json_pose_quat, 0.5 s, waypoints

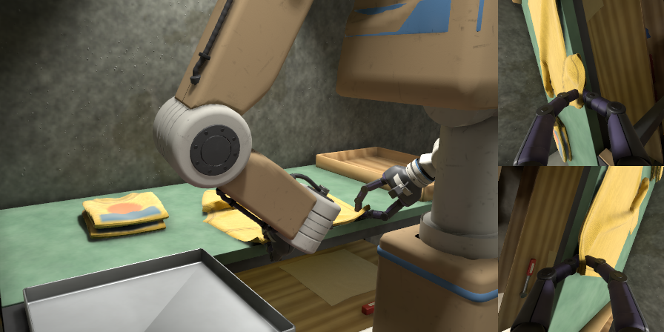R 334 -125 824, 67 30 -68, 62 28 73, 0, tips 0 -4 147, 0 11 147. L 312 154 815, 79 -26 -56, -54 17 -83, 0, tips 0 5 146, 0 -9 148. Base. Camera -389 614 1175, 84 -49 -24, -51 -86 1
{"right": {"position": [0.334, -0.125, 0.824], "rotation": [0.216, 0.498, 0.771, 0.334], "gripper": 0.000, "thumb": [0.000, -0.004, 0.147], "index": [0.000, 0.011, 0.147]}, "left": {"position": [0.312, 0.154, 0.815], "rotation": [0.275, -0.520, 0.715, -0.378], "gripper": 0.000, "thumb": [0.000, 0.005, 0.146], "index": [0.000, -0.009, 0.148]}, "base": [0.000, 0.000, 0.000]}

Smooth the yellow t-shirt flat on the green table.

{"right": {"position": [0.331, -0.124, 0.825], "rotation": [0.208, 0.501, 0.776, 0.322], "thumb": [0.000, 0.026, 0.127], "index": [0.000, -0.032, 0.118]}, "left": {"position": [0.298, 0.153, 0.816], "rotation": [0.249, -0.552, 0.722, -0.334], "thumb": [0.000, -0.024, 0.127], "index": [0.000, 0.034, 0.116]}}
